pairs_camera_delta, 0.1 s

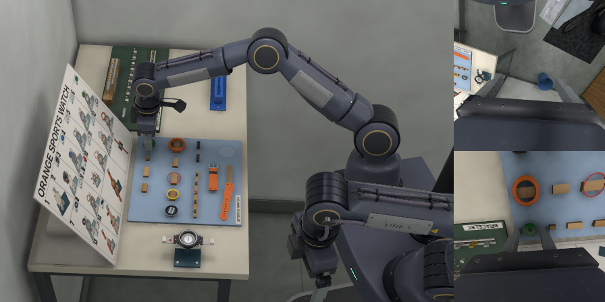R -213 -31 1811, -6 66 75, -2 75 -66, 41. L 147 224 1230, -6 66 75, 25 74 -63, 110. Base. Camera 1384, 6 -66 -75

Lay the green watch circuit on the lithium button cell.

R: position x=+0 y=+2 z=+2 | L: position x=+0 y=+0 z=+0 rotation rx=+0.0 ry=-0.1 rz=+0.0 | base forward=+0 left=+0 turn_left=+0.0
